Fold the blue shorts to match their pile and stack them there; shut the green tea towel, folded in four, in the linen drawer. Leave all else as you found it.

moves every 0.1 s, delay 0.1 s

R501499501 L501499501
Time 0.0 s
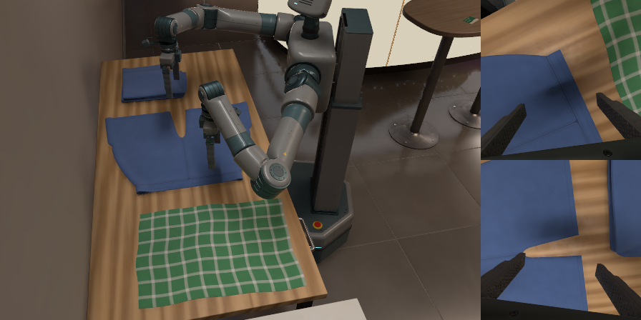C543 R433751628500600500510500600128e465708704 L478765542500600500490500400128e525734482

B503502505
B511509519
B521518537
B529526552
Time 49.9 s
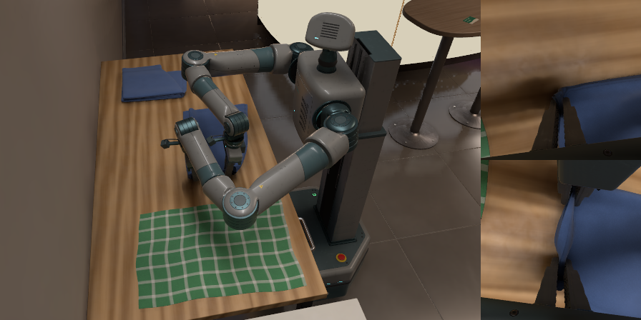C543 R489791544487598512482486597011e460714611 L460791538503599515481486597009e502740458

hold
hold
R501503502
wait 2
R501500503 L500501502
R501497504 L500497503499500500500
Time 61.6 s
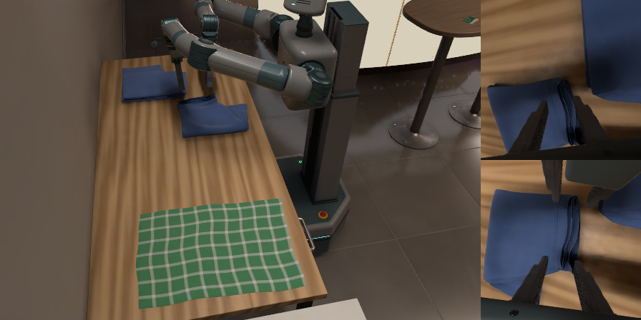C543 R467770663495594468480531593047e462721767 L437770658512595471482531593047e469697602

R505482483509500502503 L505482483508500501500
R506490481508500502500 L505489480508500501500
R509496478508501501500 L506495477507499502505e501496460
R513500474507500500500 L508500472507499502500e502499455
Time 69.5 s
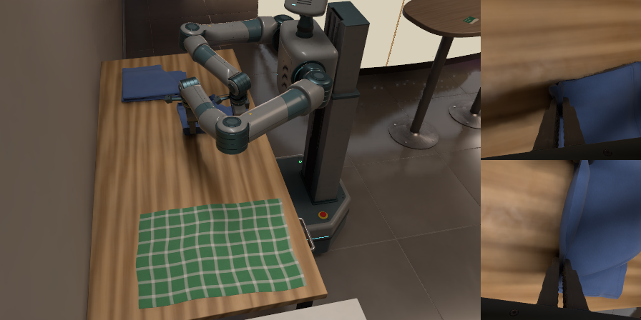C543 R497788612494597525481474595007e452711663 L452788605495597526481474595008e496716514

R501476506 L499475506
R500475506 L499475507501500501500
R500476507501500500500 L499475507
R499476508 L499476507
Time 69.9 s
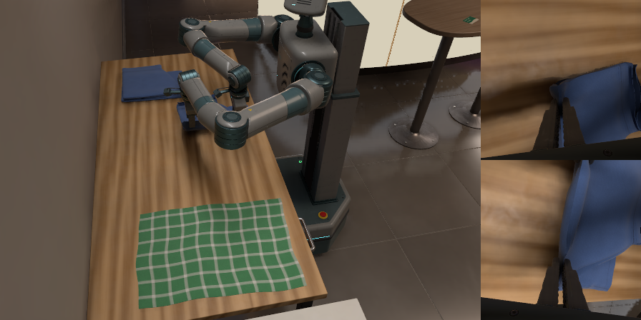C543 R497780613494596526481473595007e453706665 L452780607495596526481474595008e495712515

R500477508501500500500e501483507 L499477508501500500500
R499478510e502475510 L499477510
R499477512502500500500e504467511 L499477512501500500500
R499475514e504469513 L498475514
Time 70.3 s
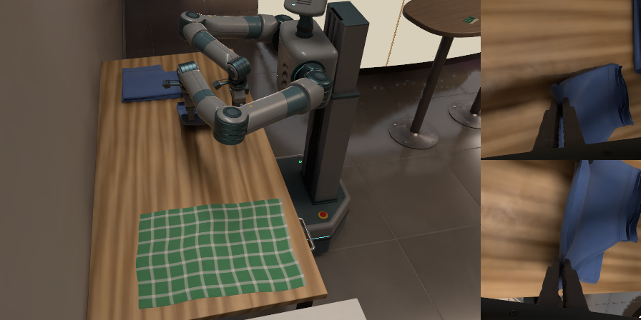C543 R496773616494596527481473594007e453700667 L451772609494596527481472594008e494708516

R498474516 L498474516501500500500
R498474517501500500500 L497473517e493485512
R497474518 L497473518e493484513
R497474519502500500500 L497473519501500501500e493484514
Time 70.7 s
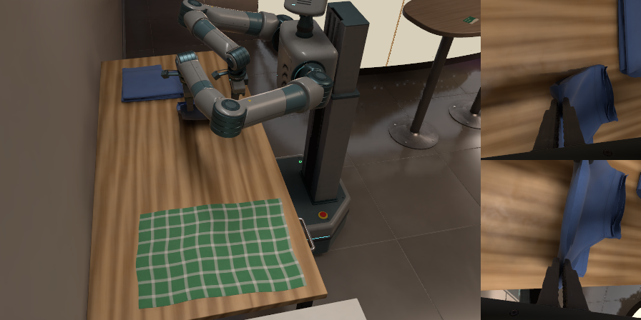C543 R495763621494596528481471594007e454689674 L450763614495596528481471594008e492702521

R498474519 L497474519e493487513
R498475519e504477520 L497475519e492488514
R498477518e507470521 L498477518501500500500e493489514
R498479517501501500500e507472520 L498479517
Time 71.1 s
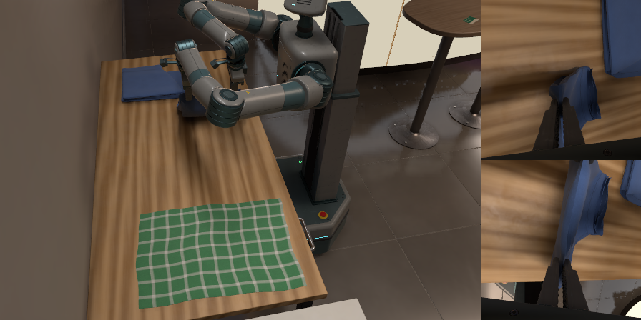C543 R494755627494595529481470594007e454684679 L449755620494596529481471594008e490698525

R498482515 L498481515501500500500
R499485513501500500500 L498484513
R499489510 L499488510501500501500
R500492507501500500500 L499492507
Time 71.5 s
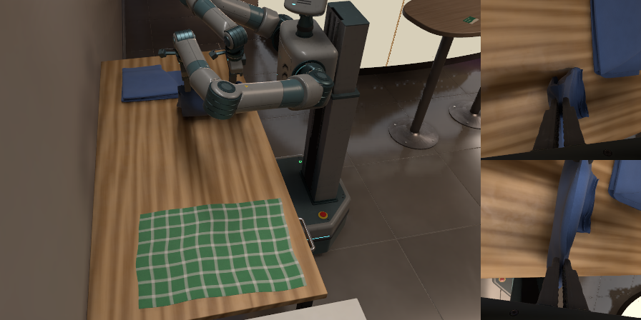C543 R493749632494595530482470594007e456676685 L448749625494595529481470594008e488694529

R500495504 L500495504
hold
hold
hold
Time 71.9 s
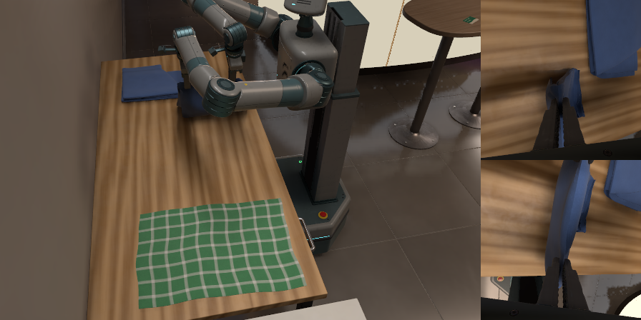C543 R493747633494595530482469593007e456675687 L448747627494595530481469593008e487693530

hold
R502497501 L501497501
R502491501e500494500 L501491501e500494500
R501483501e500485500 L501483501e500486500
R501475501e499478501 L501475501e500478500
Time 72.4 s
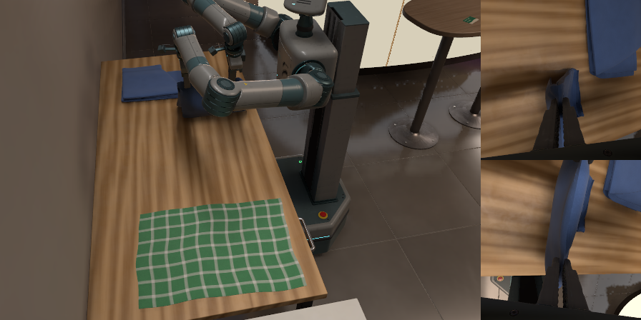C543 R493746633494595530482469593007e457674687 L448745627494595530481469593008e487692530

R501469501e500474501 L501468501e500474500
R501468501e500474501 L501468501e500474501
R501472501e499476501 L501471501e499476500
R502473501e499476500 L501473501e499476500
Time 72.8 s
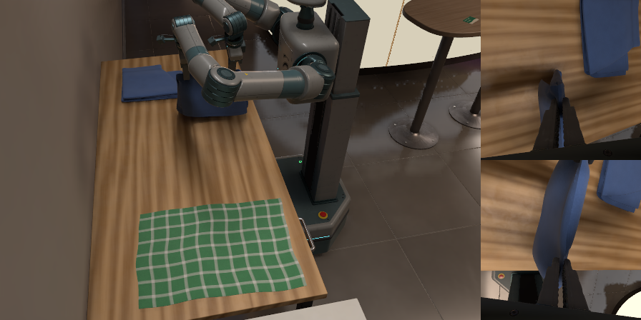C543 R493734633494595530482469593007e457663687 L448734627494595530481469593008e488681531

R502474501e499476500 L501474501e499476500
R501473501e499476500 L501473501e499476500
R501473501e499476500 L501473501e499476500
R501473501e499476500 L501473501e499476500
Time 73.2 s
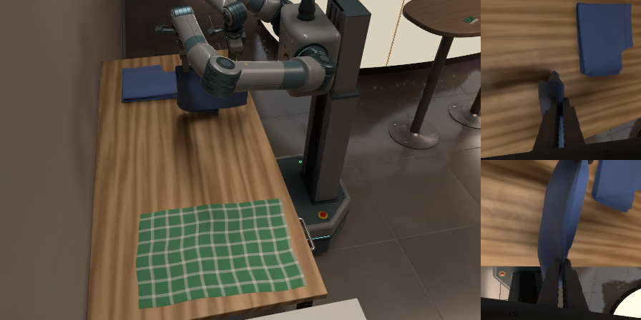C543 R493727633494595530482469593007e457656687 L448726627494595530481469593008e488674531

R501474501e499476500 L501473501e499476500
R501477501e498478500 L501477501e499478499
R502484501e497483499 L501483501e499483499
Le499491499
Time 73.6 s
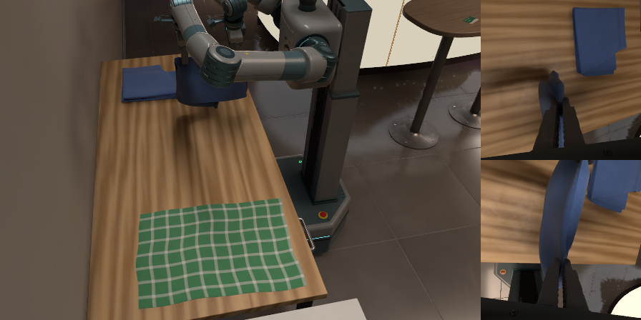C543 R493718633494595530482469593007e457646687 L448717627494595530481469593008e488664530

R501497501
hold
hold
hold
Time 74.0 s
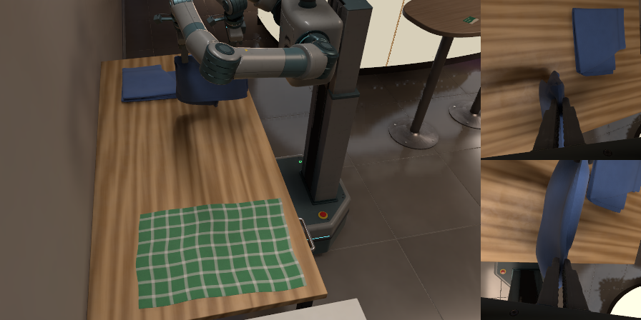C543 R493717633494595530482469593007e457645686 L448717627494595530481469593008e487663530

hold
hold
B501499499
B507494496
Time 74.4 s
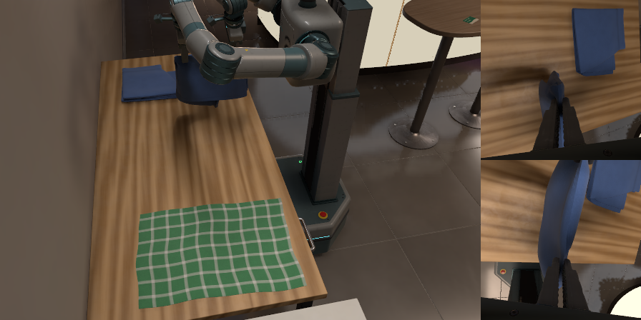C543 R493717633494595530482469593007e457645687 L448717627494595530481469593008e487663530

B516486492
B525476487
B534468483
B541462479
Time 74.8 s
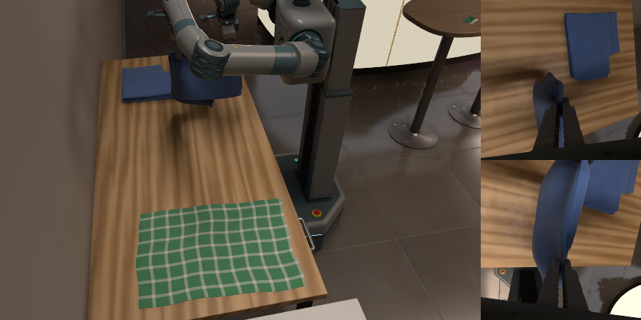C543 R484717641495595531484469594007e450645694 L439717635494595530484469594008e478663537

B545458477
B546456475
B545457476
B543459477
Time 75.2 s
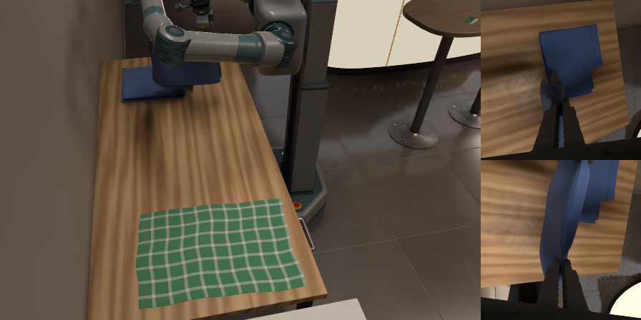C543 R461717662497595531491469595007e433645716 L415717660497595530490469595008e450663558

B538463480
B532470483
B524478487
B514487492
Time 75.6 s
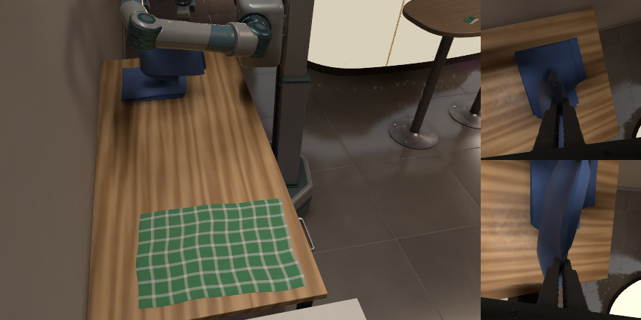C543 R443717683499595531496469595007e416645740 L397717683499595530496470595008e422662581

hold
hold
hold
hold
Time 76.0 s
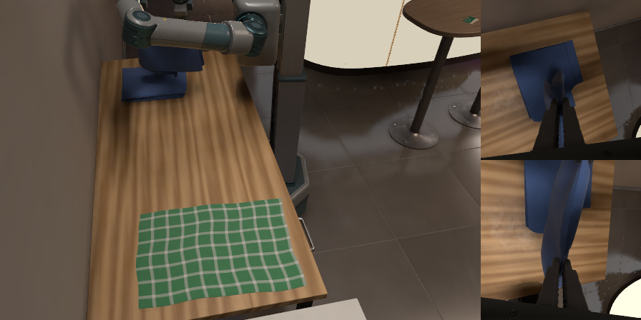C543 R443717683499595531497469595007e415645741 L397717684498595531497469595008e420662582

hold
hold
hold
hold
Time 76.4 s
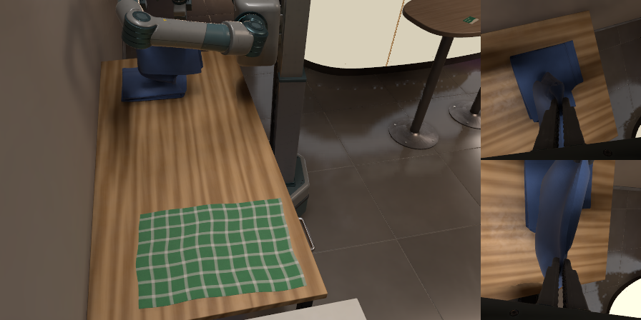C543 R442717683499595531497469595007e415645742 L396717684499595531496469595008e420663582

hold
hold
R501499501
hold
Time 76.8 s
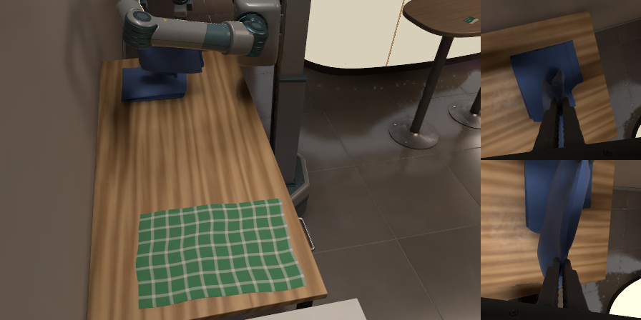C543 R442717683499595531497469595007e415645742 L397717684498595531496469595008e420663582

hold
hold
hold
hold
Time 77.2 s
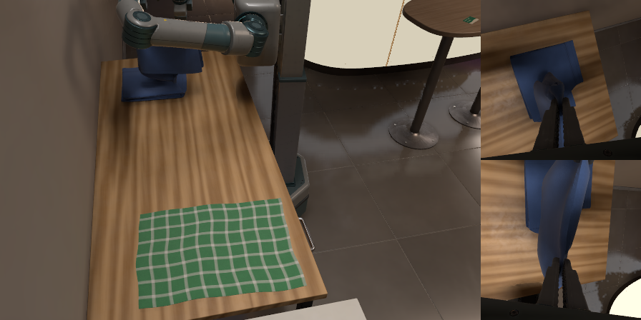C543 R442717683499595531497469595007e415645741 L397717684499595531496469595008e420663582

hold
hold
hold
hold
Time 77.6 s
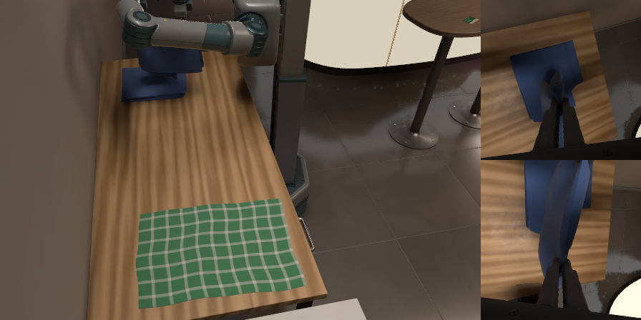C543 R442717683499595531497469595007e415645742 L397717684499595531496469595008e420663582

hold
hold
hold
hold
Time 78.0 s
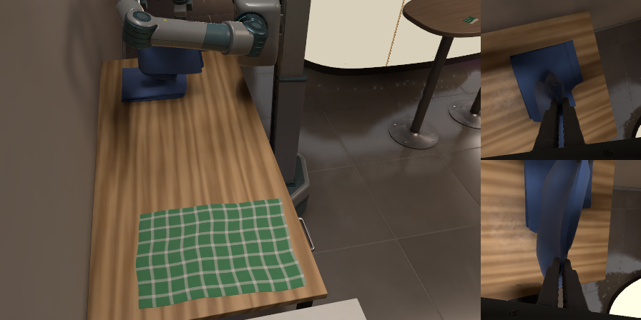C543 R442717683499595531497469595007e415645742 L397717684499595531496469595008e420663582

hold
hold
hold
hold
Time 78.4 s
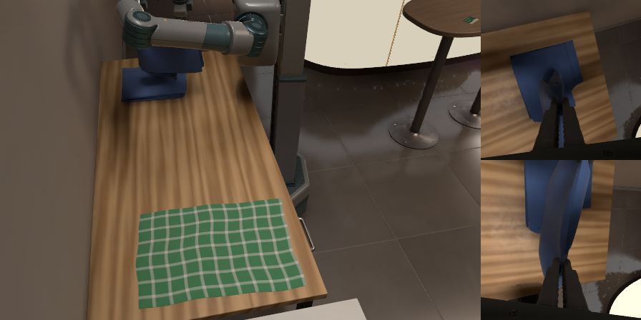C543 R442717683499595531497469595007e415645742 L397717684499595531496469595008e420663582

hold
hold
hold
hold
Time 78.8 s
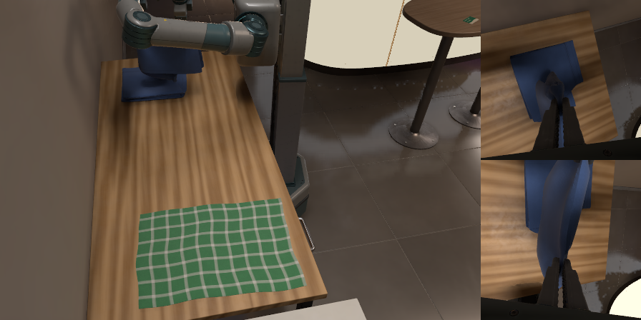C543 R442717683499595531497469595007e415645742 L397717684499595531496469595008e420663582

hold
hold
hold
hold
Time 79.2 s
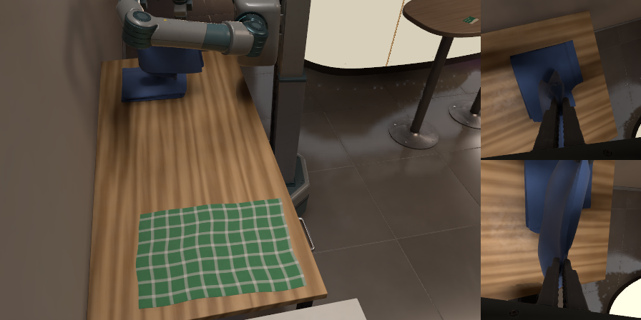C543 R442717683499595531497469595007e415645742 L397717684499595531496469595008e420663582

R500499503 L500499503
R498499507 L498499506
R495499512500499500500 L495499511500499500500
R492500518 L492499516
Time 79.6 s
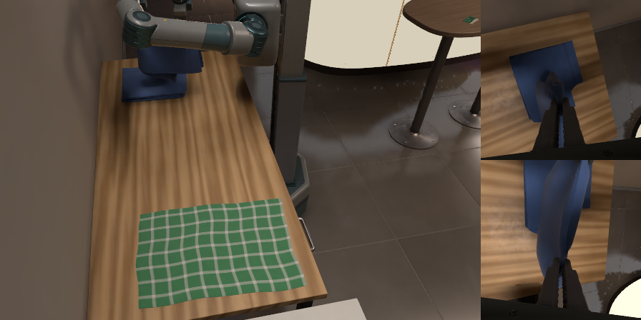C543 R441717685499595531496469595007e415645743 L396717685499595531496469595008e420663584

R489500524500498500500 L490499521500498500500
R487499529e503496533 L487499525
R485499534500498500500e508490539 L485499530500498501500
R483498537501497500500e508492543 L483498533501498501500
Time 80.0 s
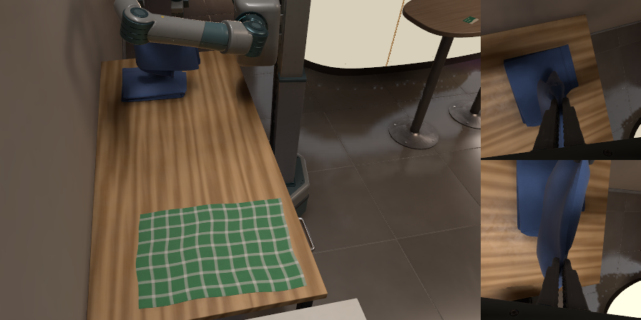C543 R437717692499595531495469595007e415646751 L392717692498595530494470595008e417663589

R481499541501497500500e505503546 L481498536501497501500
R479499543501497500500e505507549 L479499538501497501500
R478499545500497501500e511501551 L477499539500496501500
R478499546500497501500e515498551 L477499540500496501500
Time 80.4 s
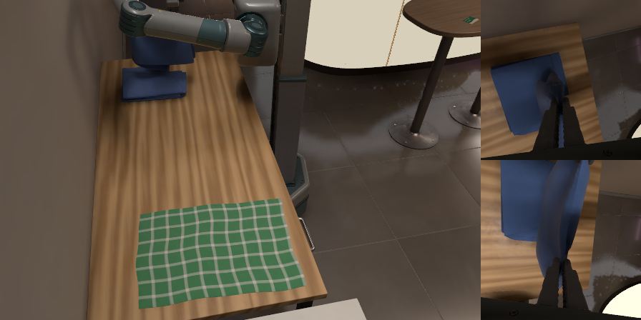C543 R430717706498595531491469595007e417645766 L385717704497595531491469595008e414662602

R478499547501497501500e515502550 L477499541501496501500
R478499546501497500500e518502548 L478499541501497501500
R477499545501497500500e520500545 L478500540501497501500
R477499544501497500500e520502543 L478499538501497501500
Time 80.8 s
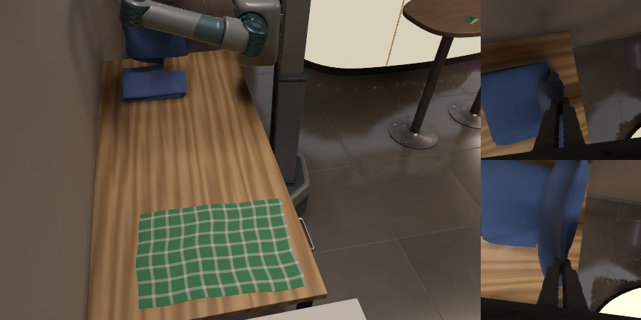C543 R422718722496595531487469594007e423645784 L377717718496595530487469594008e411663617

R479499542501497501500 L479499536501497501500
R480499539501497501500 L480499534501497501500
R482499535501497501500e516507530 L482499531501497501500
R484499532502497500500e518498525 L484499528501497501500
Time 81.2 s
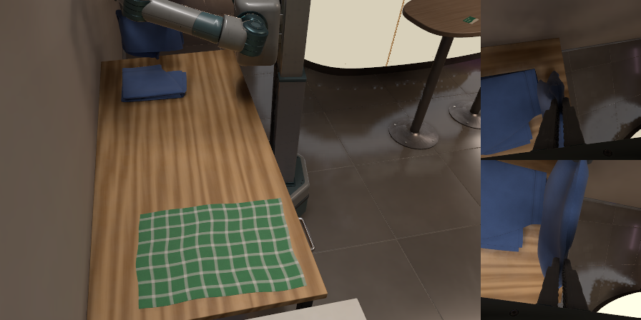C543 R414718737495595530484469594007e430647798 L369718731495595530484469594008e410664633

R487499527e515498519 L487499523
R490499522502498501500e511502516 L490499519502498501500
R493499515 L492499513
R495499510 L495500508
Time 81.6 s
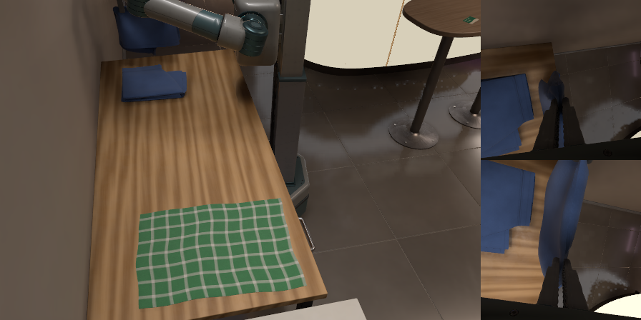C543 R410718747494595531482468593007e435647806 L364718740494595531482468593008e412666645

R498501502 L498501502501499501500
R501504496501500500500 L501503496502499501500
R503507489502500500500 L503507490
R504510485503500500500 L504510484503500501500e494505477
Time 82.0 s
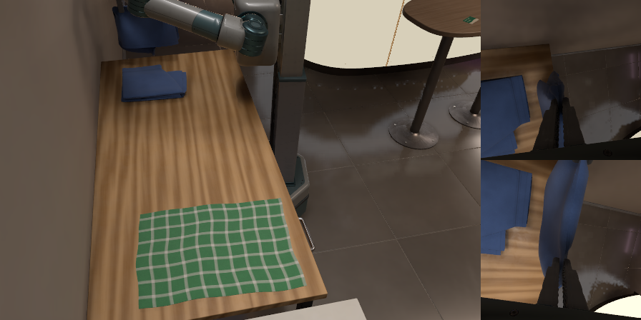C543 R409720748493594532482467593007e435648807 L363719740493594532481467592008e411667645

R505513480 L505514480
R506516478503500501500 L506515477503500501500
R507517476503500501500 L506516476503500501500
R507517476 L507517475503500501500
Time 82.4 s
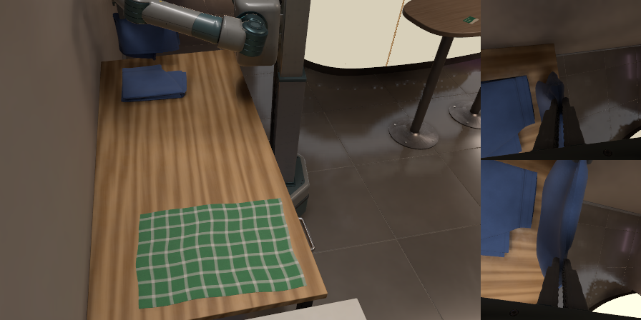C543 R410725741493593536482464591007e429648799 L365725733492593535481464591008e409669634

R507517475502500500500e482501471 L506517475503500500500
R507518474503500500500 L507518474503500500500
R507520472503499501500 L507519473503500500500
R507521470503500501500 L507520470503500501500e499515464
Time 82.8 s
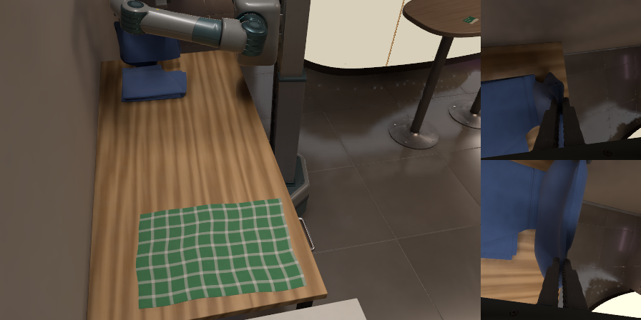C543 R412732732492592538482461590007e423648788 L367732725492592538482461590008e408674622

R508522470503500501500 L507522469503500501500e500515465
R508522470503500500500 L507521469503500501500e502515463
R508522470503500500500 L508521470503500500500e503517464
R507521470503500500500 L508521470504500500500e504518464
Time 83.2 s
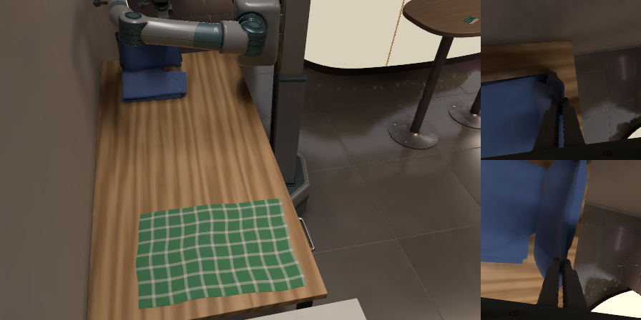C543 R414739723492591541482458589007e418650777 L368739716491591541482458589008e408677612

R507521470503500501500 L507522470
R508522470 L507522469503500501500
R508522470502500501500 L508522470503500501500
R508522470503500501500 L508522470503500501500
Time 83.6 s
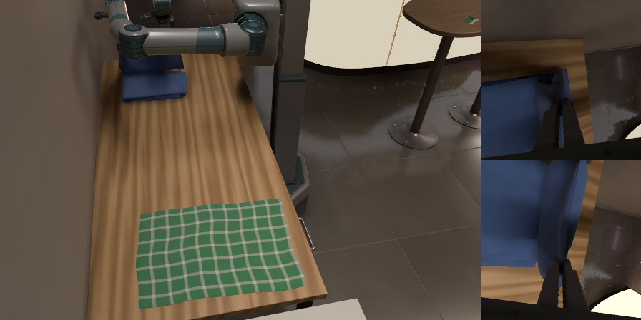C543 R416747713491589544482455587007e412655762 L370747705490589544482455587007e410682599

R507521471503500501500 L507522471503500500500
R507521471503500501500 L507521472503500500500
R507520473e495515462 L507520473503500500500
R507520475502500500500 L507519475503501501500
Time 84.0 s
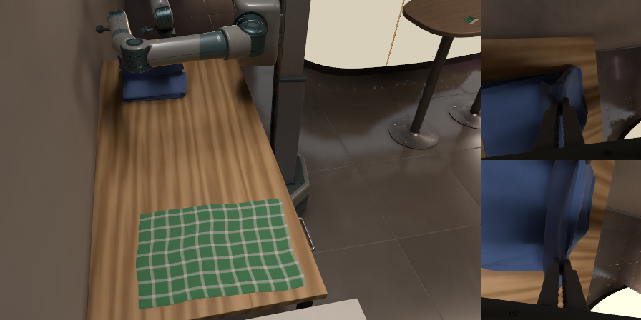C543 R418754702490587548483451586007e409660748 L373755695490588547482452586007e413689587

R507519476502500500500 L506519476503501501500
R507519476503499500500 L506519476503500501500e512516476
R507519476503499501500 L506519476503500500500e513514476
R506520476 L506519475503500500500
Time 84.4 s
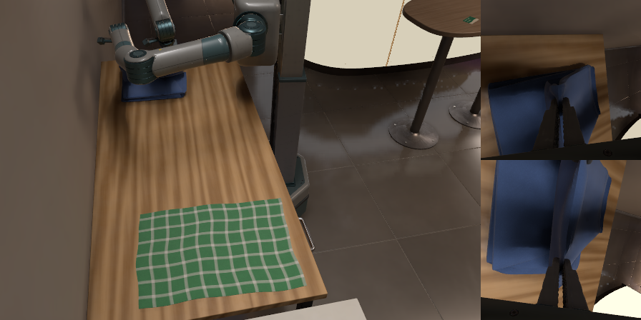C543 R420762693490586551483448584007e407667732 L374762685489586551483448584007e419696575

R507520476502500501500 L507520476503500501500
R506520476502500501500 L507520476
R506519476503500501500 L506519477502500501500
R506519477 L506518477502500500500
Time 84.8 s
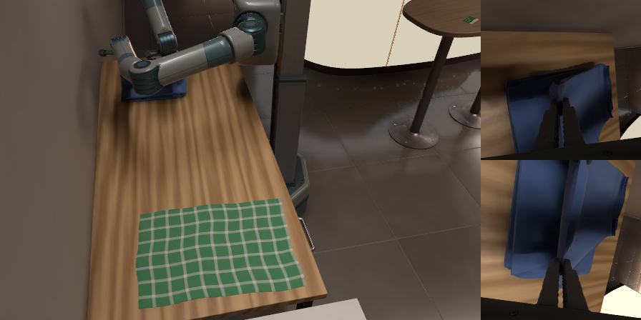C543 R421769685489584553483446582007e408672723 L376769678489584553483446583007e423699569

R506517479502500501500 L505517479503500500500
R505515482e503523481 L505516481
R505513484501500500500e503522484 L504513484502500501500e510508488
R504511487501500500500e503519486 L504511487e508508491
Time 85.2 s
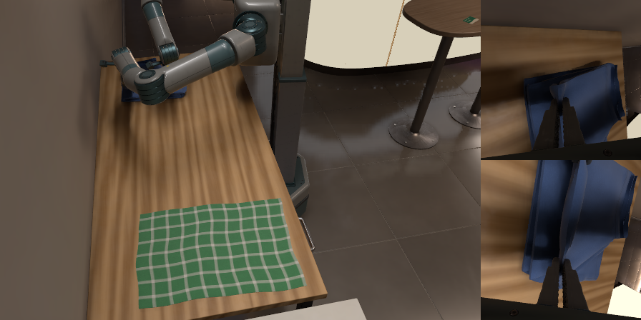C543 R423775678489583555484444581007e409678713 L378775670489583555483444581007e428705562

R503507490 L503507491e506504493
R503505494501500501500 L503505494501500500500
hold
L501500499
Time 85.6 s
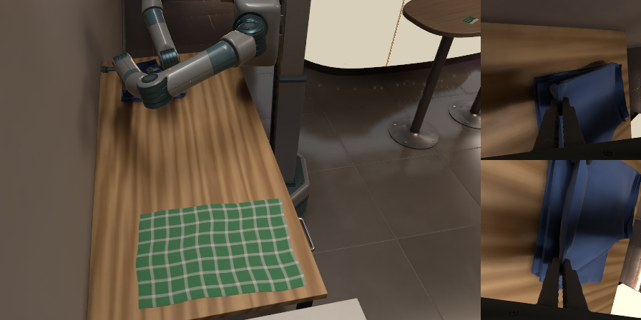C543 R423778674489582556484443580007e410683709 L378778667488582556484443580007e431706559

hold
hold
R501499500
R501499499499500500512 L501498499499500500511
R502498498 L502498498
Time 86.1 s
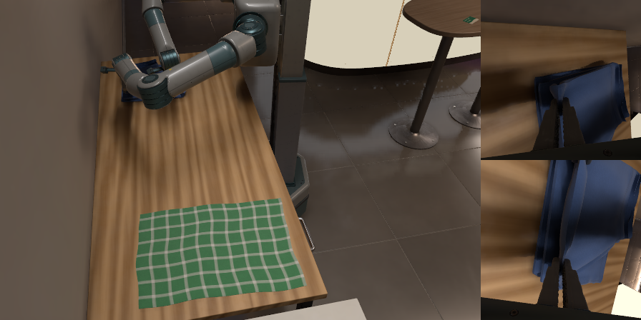C543 R424778674488582556484443580019e411684708 L378778667488582556484443580019e431706558

R502498498499500500509 L502497498499500500510
R502497497499500500500 L502497497
R502497496499500500504 L502497496499500500504
R502496494498500499500 L503496494498500499500
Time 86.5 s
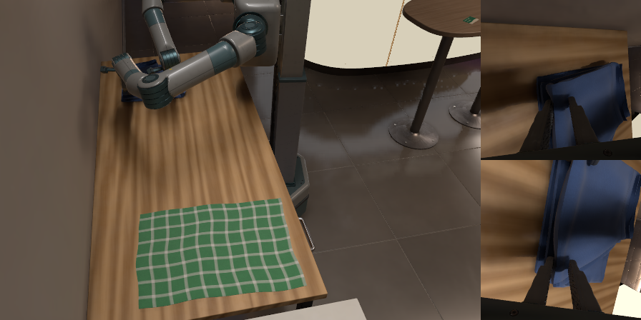C543 R424778673488583555484444581032e411683708 L379777665488582556484443581033e431706558

R503495492497500499503 L503495492496500499503
R503493489495500499500 L504493489495500499500
R504491487494500499503 L504491487494500499500
R504489484493500499500 L505489484493500499500
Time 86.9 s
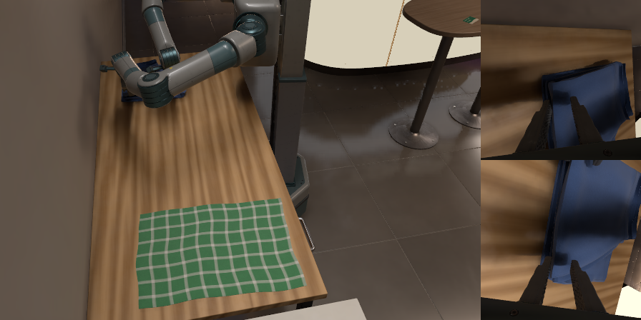C543 R425775669489585551483448584038e411682708 L379776661489585551483448584036e432703557

R505488483492500499500 L505488484492500498504
R505487484492500498500 L505488484492500498500
R505487485492500498504 L504486485492500498503
R505485486493500498500 L505485486492500498500
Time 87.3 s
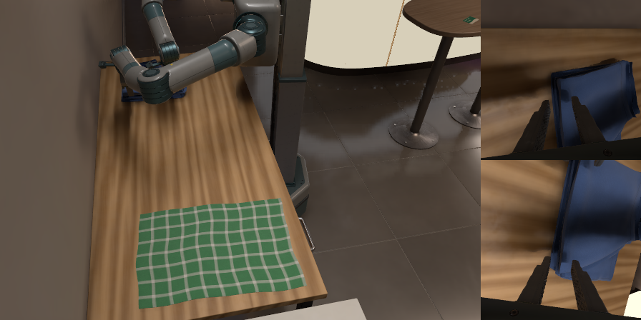C543 R426771663491590543482456588042e410680710 L381772656491590543482456588043e432698556

R506483487493500499500 L506482487492500499500
R508479488493500499500 L509479488492500499500
R510476489492500499505 L511476488492500499504e499478502
R512474489492500498500 L512474489492500498500e500476501
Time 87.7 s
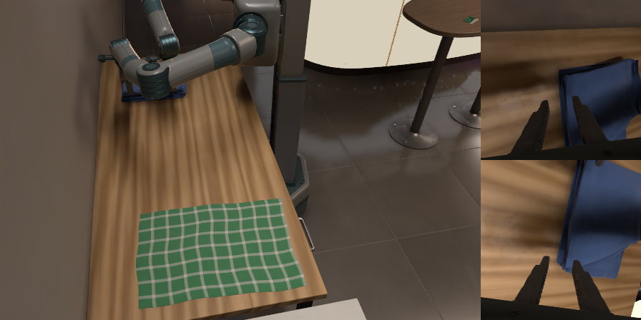C543 R428765658492593535481464591047e410676712 L383765651492593535481464591047e432692556

R513473490492500498500 L513473490492500498500
R514474490492500498500 L513473490492500498500
R514473491493500498500 L514473491493500498503
R513476493494500498500 L513476492493500498500
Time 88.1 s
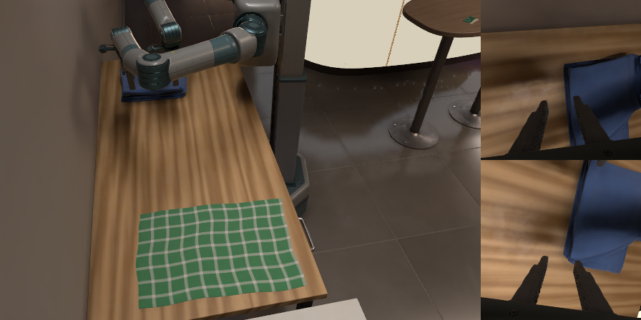C543 R432756654494596526481473594047e410672715 L387756647494596526480473594050e433684556

R511479494495500499503 L512479494494500498500
R509484496496500499500 L509483496
R507489497497500499500 L506488498497500499500
R504494499 L504493499
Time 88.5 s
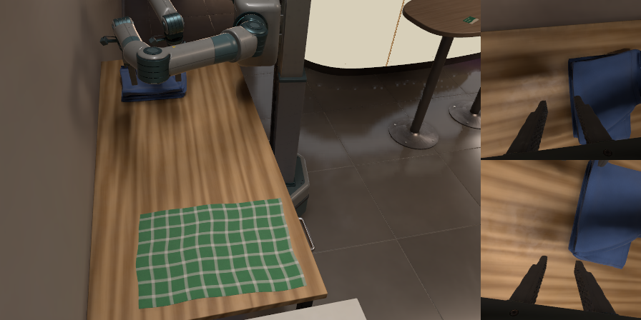C543 R435750652495598521480478596050e410669716 L390750645495598522480478595050e433680556

R502497500499500500500
hold
hold
hold
hold
